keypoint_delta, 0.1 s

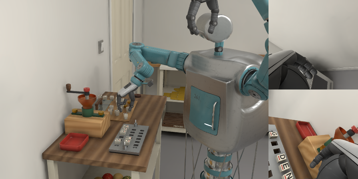R -41 503 1265, 0 100 -1, -96 0 -28, 17, tips 15 25 124, 15 69 126, 6 43 74. L 194 65 778, 0 100 0, 88 0 47, 45, tips 15 -17 124, 21 -77 125, 4 -77 125. Base. Camera 1471, 0 30 95, 100 -1 0

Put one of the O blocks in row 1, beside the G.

R481499551499500507502500497t500500500i500499500m500501500 L500500500504499502496499498t500500500i500500500m500500500 B500500500
